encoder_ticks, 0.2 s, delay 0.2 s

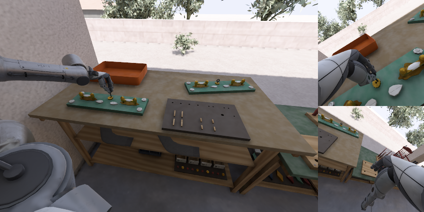R joints 15 136 -14 127 110 -36 35, 501 -450 255, 0 0 -100, 100 0 0, 104, tips 9 -10 133, 25 112 135, 7 113 135, -11 113 131. L joints 81 112 -103 111 77 -27 46, 548 622 80, 10 -13 -99, -96 -26 -7, 0, tips 17 -43 134, 26 -59 135, 6 -57 136, -11 -47 60. Torso joints 571. Base. Head 29 39. Camera 128 43 481, 68 38 -63, 49 -87 0
2222,3601,1893,3491,3298,1636,2449,104,9,-10,133,25,112,135,7,113,135,-11,113,131,2968,3317,880,3309,2926,1745,2570,0,17,-43,134,26,-59,135,6,-57,136,-11,-47,60,571,0,0,2048,2383,2488

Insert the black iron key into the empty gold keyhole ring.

2222,3601,1893,3491,3298,1636,2449,104,9,-10,133,25,112,135,7,113,135,-11,113,131,2968,3321,882,3301,2947,1746,2546,0,12,-55,130,25,-53,133,6,-49,132,-11,-47,60,571,0,0,2048,2381,2488
